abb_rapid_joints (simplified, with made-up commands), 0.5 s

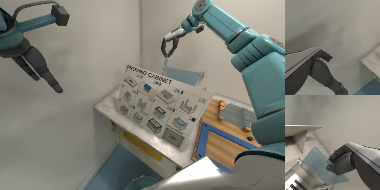R joints 106 50 -75 55 109 -82 -44, 609 -366 280, 1 2 -100, 62 78 2, 0, tips 16 40 124, 24 54 125, 7 53 125. L joints 150 27 -111 112 99 -93 110, 458 140 343, 0 0 -100, -82 -57 0, 96, tips 15 12 123, 21 -106 124, 4 -106 125. Torso joints 273. Base. Head -22 46. Camera 157 -30 509, 65 -26 -72, -37 -93 0
T_ROB_R: MoveAbsJ [106.0,50.1,-75.4,55.4,109.4,-81.7,-43.9], v10, fine, tool0;
T_ROB_R: g_MoveTo 0.0;
T_ROB_R: Set_thumb [15.7,39.8,123.9];
T_ROB_R: Set_index [24.0,54.4,125.1];
T_ROB_R: Set_middle [7.4,53.2,124.6];
T_ROB_L: MoveAbsJ [150.1,26.5,-111.2,111.7,98.7,-92.5,109.7], v10, fine, tool0;
T_ROB_L: g_MoveTo 96.0;
T_ROB_L: Set_thumb [15.2,12.3,123.0];
T_ROB_L: Set_index [21.1,-105.6,124.2];
T_ROB_L: Set_middle [4.1,-106.2,125.3];
Set_torso [273.3];
Set_base [0.0,0.0,0.0];
Set_head [-21.8,45.7];

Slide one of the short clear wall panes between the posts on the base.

T_ROB_R: MoveAbsJ [103.7,51.2,-75.1,57.7,109.3,-79.7,-43.9], v40, fine, tool0;
T_ROB_R: Set_thumb [17.1,54.2,118.6];
T_ROB_R: Set_index [22.1,47.7,122.2];
T_ROB_R: Set_middle [6.0,44.8,120.1];
T_ROB_L: Set_thumb [15.1,12.0,123.1];
T_ROB_L: Set_index [21.0,-105.5,124.3];
Set_base [-0.3,0.0,0.0];
